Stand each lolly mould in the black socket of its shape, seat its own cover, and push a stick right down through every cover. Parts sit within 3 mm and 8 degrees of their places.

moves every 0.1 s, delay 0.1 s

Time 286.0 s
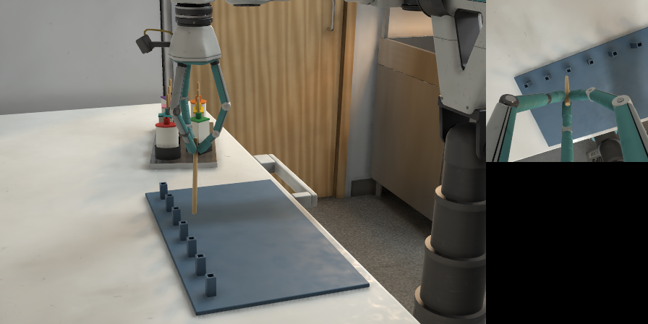C520 R480583513500600499555501584005t500491700i508505700m493504700e503522599

R486489573
R486489573
R486490573
R486490572
R486490572
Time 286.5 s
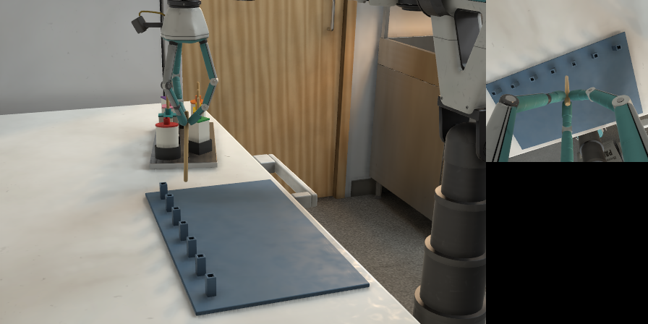C520 R474580539500600499554501584005t500491700i508505700m493504700e502522621

R486489572
R486489572
R486489573i498498499m504498498
R486489573
R485489572501500500500
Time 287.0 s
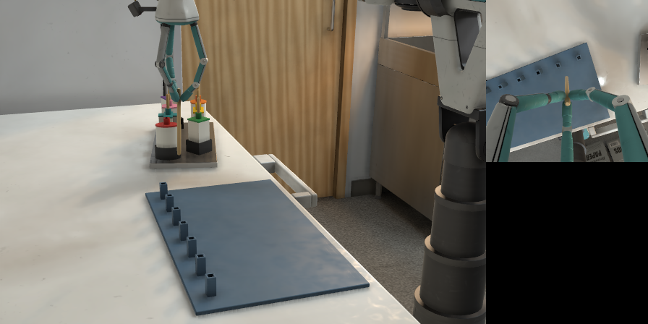C520 R468576568500600499555501584005t500491700i509504700m493504700e507521644

R485489572
R486489572
R486489572
R486489573
R486489573
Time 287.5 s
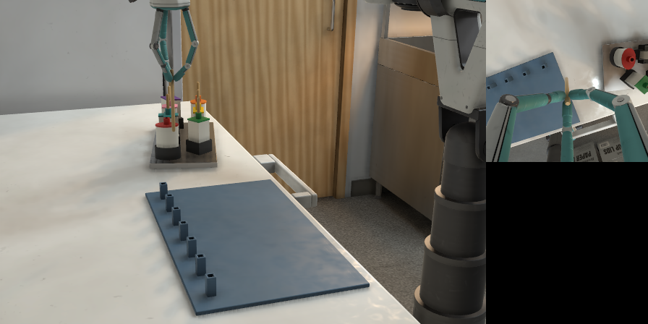C520 R461572600500600499554500584005t500491700i509504700m493504700e517521666

R485490573
R486492572
R486497569
R488504563
R491511548
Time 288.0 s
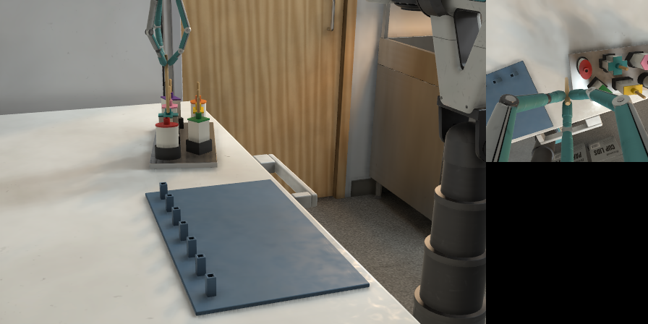C520 R455571628500600499554500584005t500491700i509504700m493504700e526521677

R495515532
R498512516
R500507506
hold
hold
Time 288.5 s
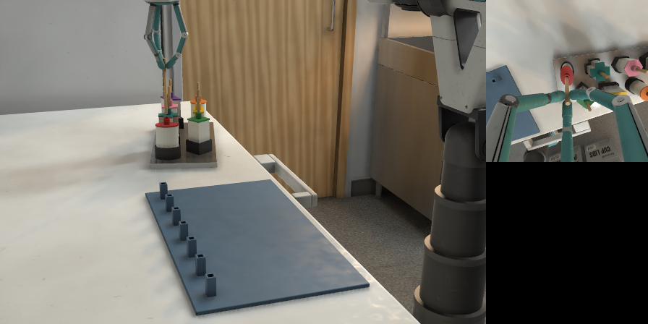C520 R453575636500600500554500584005t500491700i509504700m493504700e528522680

hold
R502502499
R502506500
R502509500i496499499
R502509500
hold
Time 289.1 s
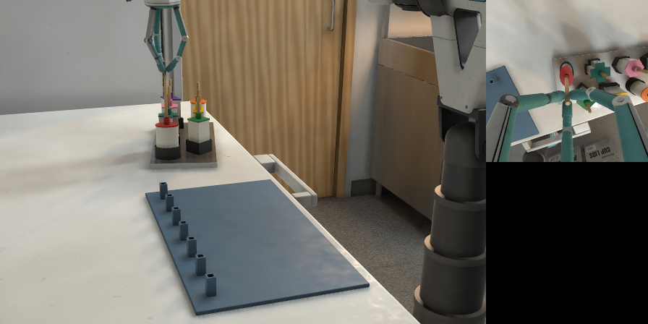C520 R453578636500600500554500584005t500491699i508505700m493504700e529523680

hold
R502500499
hold
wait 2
R502509498
R502521498501500500500e500502501
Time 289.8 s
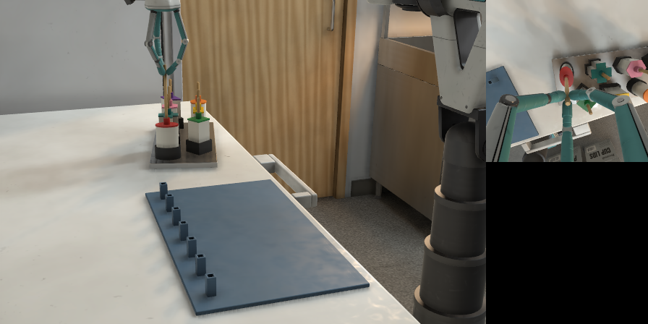C520 R453579636500600500554500584005t500491699i508505700m493504700e529523680

R502535497e501507501
R501542498
R502547498
R502546499
R502538499
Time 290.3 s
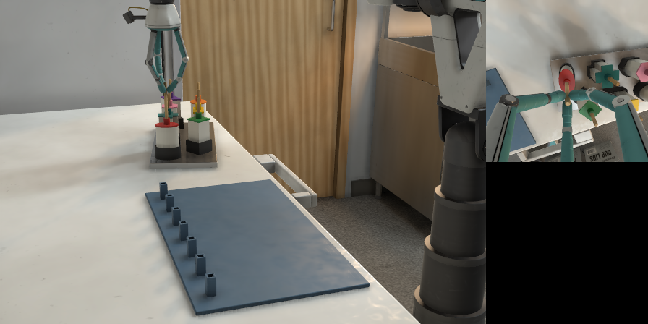C520 R453592636500600501554499584005t500491699i508505700m493504700e529526681

R502528499
R502516499
hold
hold
R501500499
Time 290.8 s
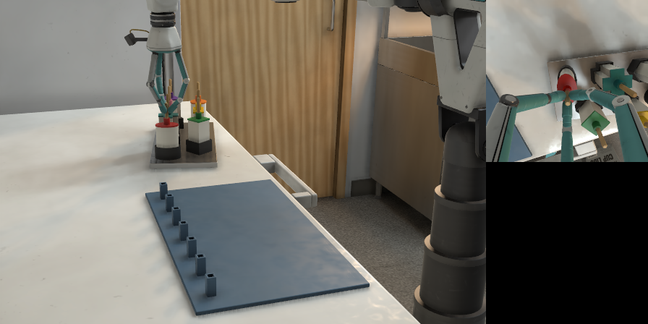C520 R453603636500600501554499584005t500492699i508505700m493504700e530529681

hold
Ri497497499m503499499
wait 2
R502499499501500500500t500501500i497498499
Ri499500500m501500500
Rt500499500i501500500m499500500
Rt500499500i501501500m499501500
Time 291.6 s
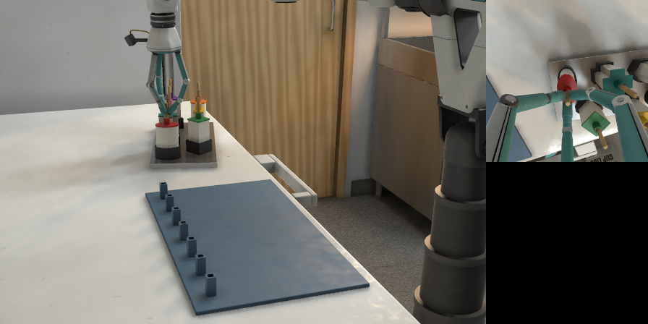C520 R453603636500600501554499584005t500491700i509505700m493505700e530529681

Rt500498500i502501500m498501500
Rt500497500i502501500m498501500
Rt500494500i505503500m494503500
Ri503502500
hold
hold
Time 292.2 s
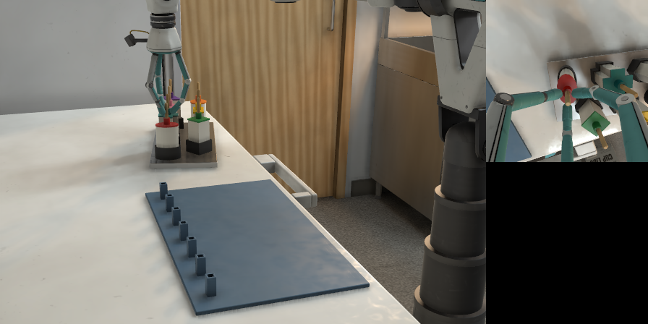C520 R453603636500600502554498584019t500484700i514508700m487508700e530529681

R501497500
R501490499
R502481499
R504470500
R507461501t500498500i502501500m498500500
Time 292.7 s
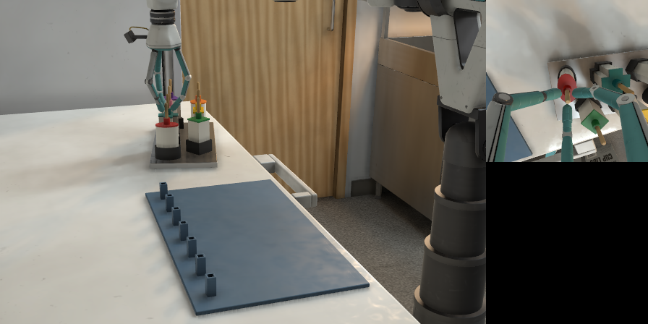C520 R453599636500600502554499584020t500484700i514508700m486509700e530528681

R512452503499500500500t500493500i507504500m494503500
R517446505t500488500i511507500m489506500
R521446507t500488500i511507500m489506500
R522450508499500500500
R519461506m497502499
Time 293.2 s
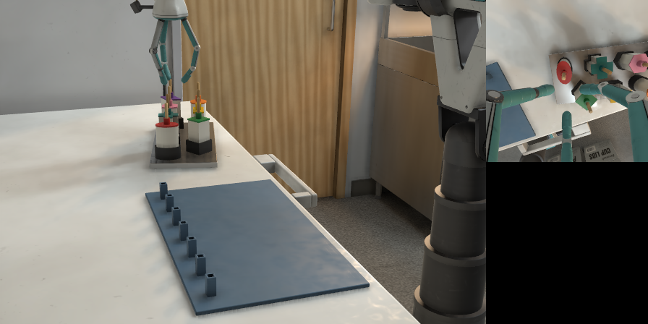C520 R458582638500600501554500584047t500470700i526515700m474515700e532524684

R515472505
R510483503
R506491501
hold
hold
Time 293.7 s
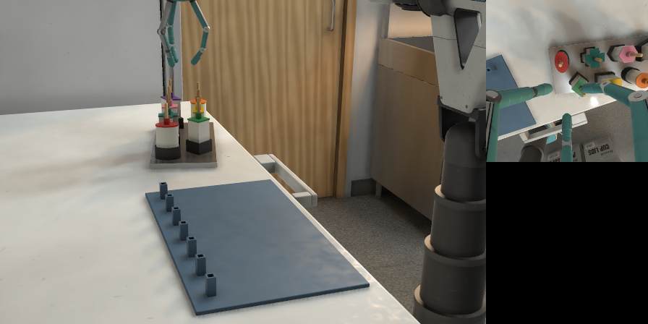C520 R462573639500600500554500584050t500469700i527516700m473516699e535522686

hold
hold
hold
hold
hold
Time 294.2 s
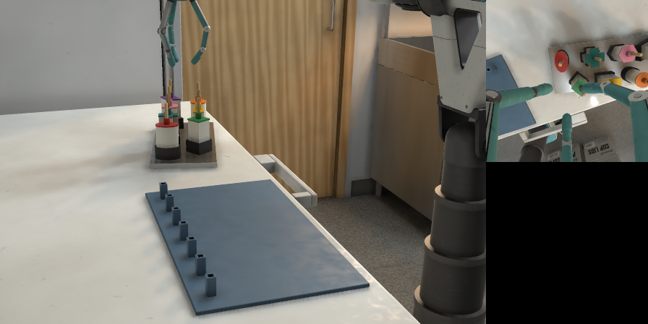C520 R463573639500600500554500584050t500469700i527516700m473516699e535522686

hold
hold
hold
hold
hold
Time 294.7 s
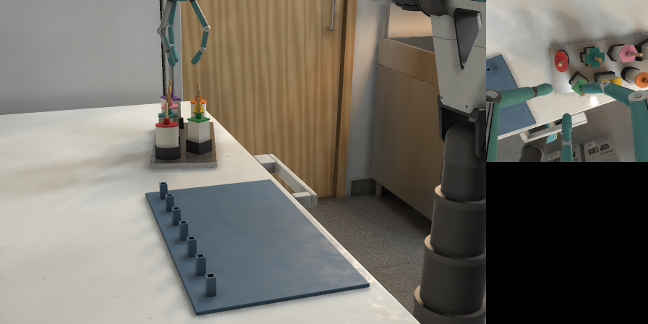C520 R463573639500600500554500584050t500469700i527516700m473516699e535522686

done
